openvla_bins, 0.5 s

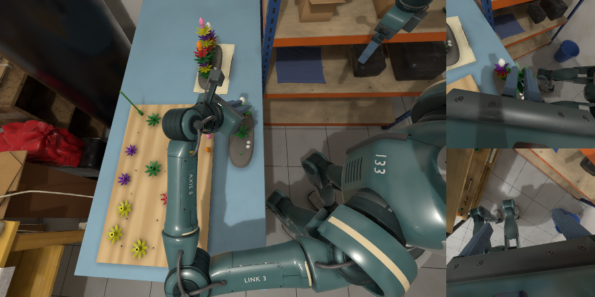R 443 -296 576, 8 33 94, 73 -66 17, 110. L 48 -112 530, 59 -32 74, 72 63 -29, 12. Base. Camera 681, -9 -33 -94

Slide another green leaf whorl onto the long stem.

128 128 128 128 128 128 255 130 137 154 128 128 128 0 128 128 128
